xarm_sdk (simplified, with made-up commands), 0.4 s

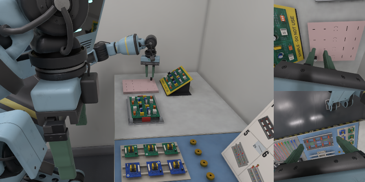R 317 -385 347, 0 0 -100, 0 100 0, 110. L 586 494 79, 0 -1 -100, -97 25 -1, 27. Base. Camera 392 -643 570, 9 88 -47, 100 -10 1
right.set_servo_cartesian([317.2, -384.8, 347.0, -180.0, 0.1, 180.0])
right.set_gripper_position(850)
left.set_servo_cartesian([585.9, 493.6, 78.7, -179.7, -0.7, -104.6])
left.set_gripper_position(207)
base.move(0.0, 0.0, 0.0)

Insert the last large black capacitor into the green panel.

right.set_servo_cartesian([317.3, -384.7, 347.0, -180.0, 0.1, 180.0])
left.set_servo_cartesian([603.8, 548.0, 61.2, -179.2, -0.4, -90.8])
base.move(-0.1, 0.0, 0.0)
